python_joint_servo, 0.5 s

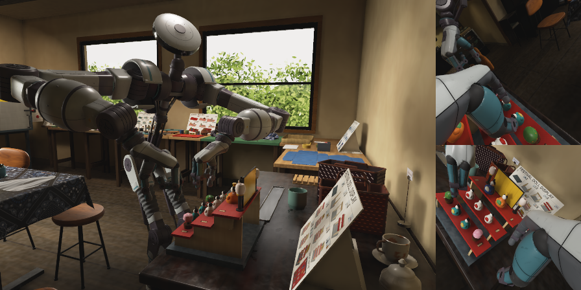R joints 84 87 -74 107 106 -44 -37, 595 -471 220, 0 0 -100, 69 73 0, 38, tips 21 18 153, 21 98 155, 9 55 93. L joints 93 22 -88 110 74 -51 -6, 512 -209 183, -1 -5 -100, 5 100 -5, 22, tips 21 -28 153, 22 -88 155, 9 -54 93. Torso joints 468. Base. Camera 1252 -967 496, -65 74 -15, 75 66 1
right.servo_j([1.462, 1.522, -1.297, 1.874, 1.856, -0.777, -0.651])
right.gripper.move(0.038)
right.move_thumb(0.021, 0.018, 0.153)
right.move_index(0.021, 0.098, 0.155)
right.move_middle(0.009, 0.055, 0.093)
left.servo_j([1.620, 0.383, -1.540, 1.922, 1.283, -0.893, -0.113])
left.gripper.move(0.022)
left.move_thumb(0.021, -0.028, 0.153)
left.move_index(0.022, -0.088, 0.155)
left.move_middle(0.009, -0.054, 0.093)
torso.move(0.468)
base.move(0.000, 0.000, 0.000)

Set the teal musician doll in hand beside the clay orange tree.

right.servo_j([1.464, 1.522, -1.295, 1.876, 1.854, -0.779, -0.649])
right.move_index(0.021, 0.099, 0.155)
left.servo_j([1.653, 0.545, -1.522, 2.216, 1.232, -0.979, 0.044])
left.gripper.move(0.038)
left.move_thumb(0.021, -0.019, 0.153)
left.move_index(0.021, -0.098, 0.155)
torso.move(0.467)
